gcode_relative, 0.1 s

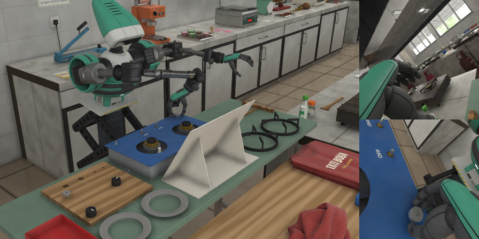R 458 37 90, 0 1 -100, -75 -66 0, 32, tips 15 23 124, 24 69 126, 7 70 125, -10 40 66, -21 39 59. L 545 514 226, 64 31 -71, -63 -33 -71, 73, tips 15 -3 125, 21 -91 126, 4 -91 125, -12 -91 122, -27 -91 108. Base. Camera 1688 -1382 872, -60 70 -40, 76 65 0

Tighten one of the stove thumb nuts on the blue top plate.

T1 G91 G1 X0.0 Y0.0 Z0.0 A0.0 B0.0 C0.0 S22.9
T1 M100 (thumb) 0.1 2.6 0.0
T1 M100 (index) 0.0 -2.4 0.0
T1 M100 (middle) 0.0 -2.8 0.0
T2 G91 G1 X0.0 Y0.0 Z0.0 A0.0 B0.0 C0.0 S73.2
